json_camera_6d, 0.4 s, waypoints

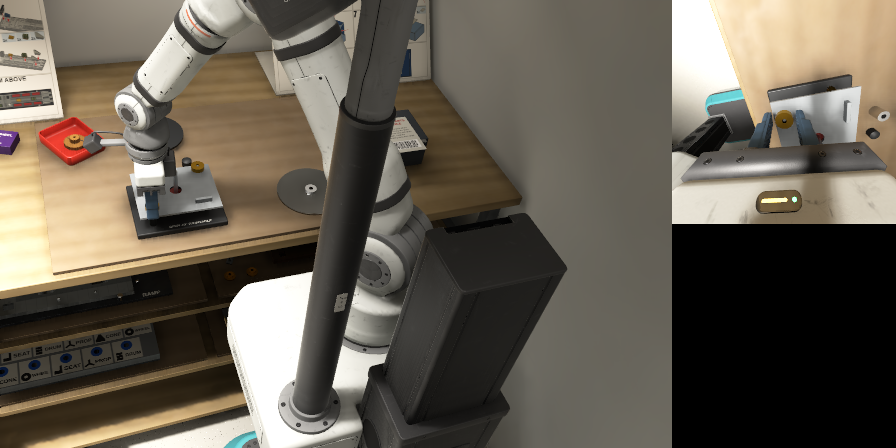R -335 -35 1266, -13 70 70, -25 -71 66, 33. Base. Camera 981, 13 -70 -70
{"arm": {"position": [-0.335, -0.035, 1.266], "rotation": [-0.961, 0.090, -0.263, -0.247, -0.707, 0.663], "gripper": 0.033}, "base": [0.000, 0.000, 0.000]}

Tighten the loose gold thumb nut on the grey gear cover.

{"arm": {"position": [-0.335, -0.036, 1.265], "rotation": [-0.448, 0.588, -0.673, -0.885, -0.400, 0.240], "gripper": 0.033}, "base": [0.000, 0.000, 0.000]}
